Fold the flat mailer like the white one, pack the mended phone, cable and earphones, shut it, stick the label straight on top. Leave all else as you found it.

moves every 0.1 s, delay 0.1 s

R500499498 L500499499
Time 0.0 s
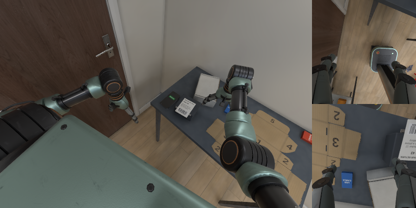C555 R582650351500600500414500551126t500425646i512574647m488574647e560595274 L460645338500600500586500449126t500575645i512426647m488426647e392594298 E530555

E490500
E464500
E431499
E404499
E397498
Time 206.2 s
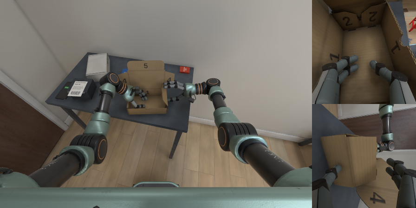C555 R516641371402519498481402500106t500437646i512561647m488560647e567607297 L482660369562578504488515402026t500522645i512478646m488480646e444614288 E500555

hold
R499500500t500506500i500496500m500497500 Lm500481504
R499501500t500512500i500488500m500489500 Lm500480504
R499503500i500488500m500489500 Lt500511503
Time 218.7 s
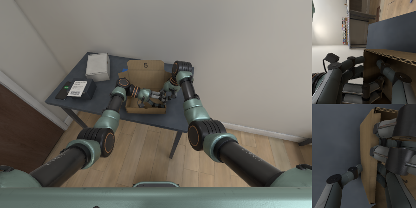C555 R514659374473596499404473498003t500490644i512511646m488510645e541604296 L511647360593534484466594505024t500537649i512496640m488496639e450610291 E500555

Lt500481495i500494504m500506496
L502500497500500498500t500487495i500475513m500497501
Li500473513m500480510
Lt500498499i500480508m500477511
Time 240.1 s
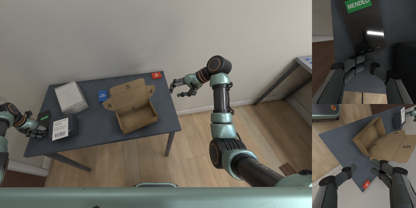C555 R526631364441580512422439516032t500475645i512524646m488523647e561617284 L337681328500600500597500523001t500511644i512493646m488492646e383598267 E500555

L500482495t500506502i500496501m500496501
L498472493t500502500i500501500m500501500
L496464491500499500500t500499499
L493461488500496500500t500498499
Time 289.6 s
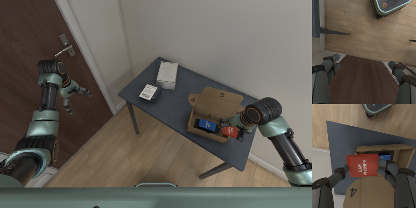C555 R587648321506598517407500536065t500457645i512539647m488539647e612611238 L397648359500600500456500410114t500567645i512435647m488435647e407608283 E500555

R477513537500500500500
R477518540
R480522536
R487528525
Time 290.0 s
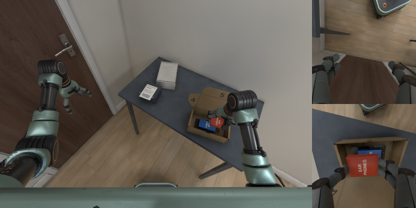C555 R578654336506599516406500535065t500457645i512539647m488539647e585625251 L397648359500600500456500410114t500567645i512435647m488435647e407608282 E500555

R494532512
R499532502
R501527499
R501521499
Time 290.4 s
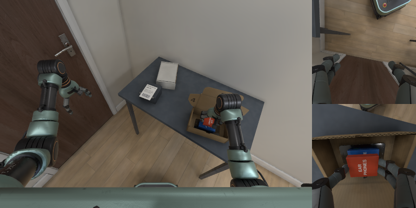C555 R575667341506598516406500535065t500457645i512539647m488539647e574627254 L397648359500600500456500410114t500567645i512435647m488435647e407608282 E500555

R500516499
R500510499
R500506499
hold
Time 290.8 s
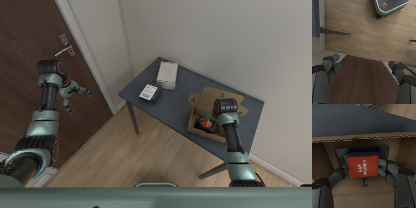C555 R575673341506598517407500535065t500457645i512539647m488539647e573628252 L397648359500600500456500410114t500567645i512435647m488435647e407608282 E500555

hold
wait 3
R501500499
R502500499
hold
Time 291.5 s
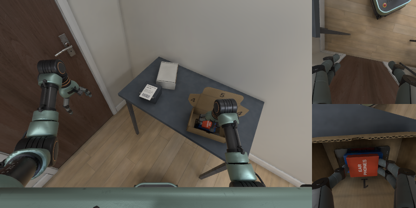C555 R576674341506598517407500536065t500457645i512539647m488539647e573628252 L397648359500600500456500410114t500567645i512435647m488435647e407608282 E500555

hold
R500499499
Rt500508499i500493499m500493499
Rt500503500i500497500m500497500
Rt500499500i500501500m500501500
Rt500498500i500502500m500502500
Rt500497500i500503500m500503500
Rt500497500i500504500m500504500
Rt500491500i500511500m500511500
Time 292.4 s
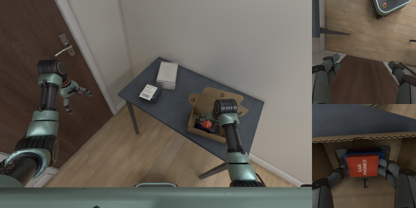C555 R576674341506598517407500536070t500454645i512541647m488541647e574628252 L397648359500600500456500410114t500567645i512435647m488435647e407608282 E500555

Rt500493500i500511500m500511500
Rt500495500
hold
hold
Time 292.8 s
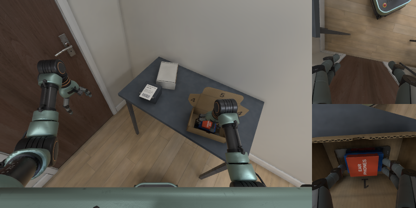C555 R576674341506598517407500536088t500447645i512552647m488552647e574628252 L397648359500600500456500410114t500567645i512435647m488435647e407608282 E500555

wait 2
R500496499
R500492499
R501479499
R501466499
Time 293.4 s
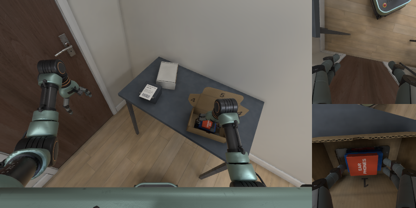C555 R576672341506598517407500535089t500446646i512553647m488553647e574628252 L397648359500600500456500410114t500567645i512435647m488435647e407608282 E500555

R500462499
R500469499
R501480499
hold
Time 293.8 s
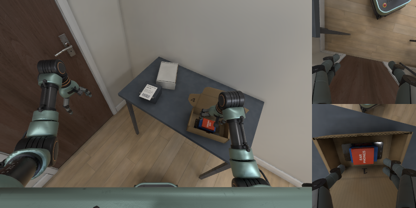C555 R576659341506598517407499536089t500446646i512553647m488553647e576627255 L397648359500600500456500410114t500567645i512435647m488435647e407608282 E500555

hold
hold
hold
B499496493
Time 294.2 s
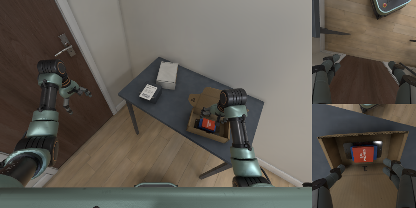C555 R576658341506598517407500536089t500446646i512553647m488553647e576626256 L397648359500600500456500410114t500567645i512435647m488435647e407608282 E500555

B498489479
B496479461
B494471445
B492465436
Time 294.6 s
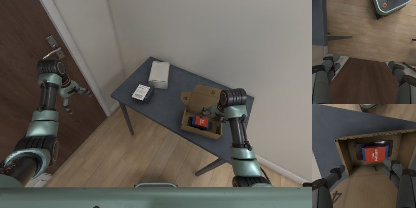C555 R577657341507598517407500536089t500446646i512553647m488553647e577626257 L398648359501600500456500410114t500567645i512435647m488435647e406608280 E500555

B491462431
B491462430
R498498498 B492466436
B493473446
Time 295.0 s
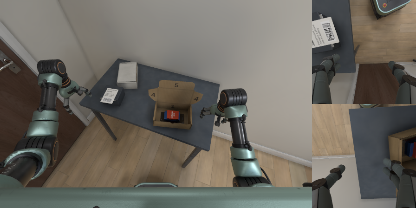C555 R575658340506598517407499535089t500446646i512553647m488553647e573626257 L397647359500600500456500410114t500567645i512435647m488435647e403608280 E500555

B496481463
B498491481
hold
hold
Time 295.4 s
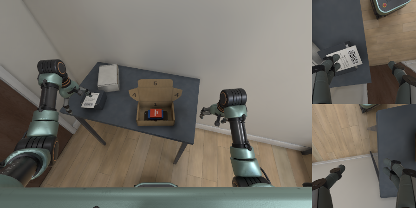C555 R575658341505598517406499535089t500446646i512553647m488553647e575626256 L396647359500600500456500410114t500567645i512435647m488435647e405608283 E500555

hold
hold
hold
hold
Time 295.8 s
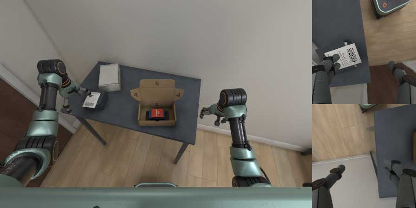C555 R576657341506598517407500536089t500446646i512553647m488553647e577626256 L397648359501600500456500410114t500567645i512435647m488435647e407608282 E500555

hold
hold
R495495504500505503500t500504500i500498500m500499500 L509497502500498498500t500497501i500501500m500501500
R490491510499511506500t500512500i500490500m500491500 L520493505500495496500t500488501i500509500m500509500
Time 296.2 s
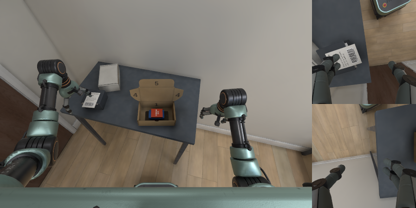C555 R576658341506598517407499536089t500446646i512553647m488553647e576626256 L397648359500600500456500410114t500567645i512435647m488435647e407608282 E500555

R483484519498519510500t500513500i500488500m500489500 L536488510501491493500t500487500i500511500m500511500
R477480525497525514500t500509500i500488500m500489500 L547486513501489490500i500511500m500511500
R473477529496528516500i500488500m500488500 L553485514500488488500t500495500i500511500m500511500
R472476529495528516500t500503500i500488500m500488500 L553484515499488488500t500497500i500511500m500511500
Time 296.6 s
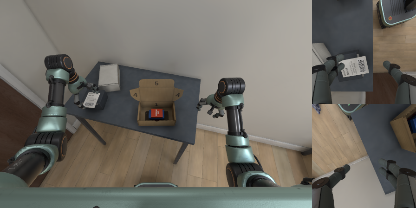C555 R568651349495599513422487561065t500459646i512540647m488542647e573624266 L413643364511599501468505405090t500554646i512447647m488447647e413609286 E500555

R471475530494529516500t500506500i500488500m500488500 L554484515499488489500t500495500i500511500m500511500
R471475529493528516500t500511500i500495500m500495500 L553484514499489489500t500493500i500511500m500511500
R470474531491528516500t500512500i500495500m500494500 L555483514497489489500t500492500i500512500m500512500
R470474531489528515500t500502499m500496499 L554483515496490489500t500491500i500512500m500512500
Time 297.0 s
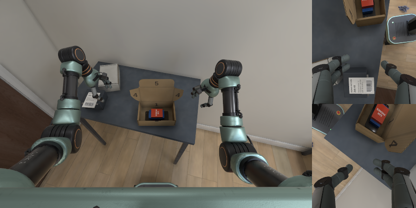C555 R555641361477597510456481588046t500467646i512529647m488530647e569618281 L435637370527596503485507401070t500548646i512460647m488460647e423607292 E500555

R471475532486527514500t500506498i500491498m500490498 L553484515495491490500t500492500i500512500m500512500
R471476531485525513500t500503499i500498499m500498499 L551485515495491490500t500490500i500505500m500506500
R476480524488519510500t500510499i500495499m500495499 L541488511496493492500t500488500i500505500m500505500
R483485516491514507500t500499501i500501501m500501501 L528491507497496495500t500488500
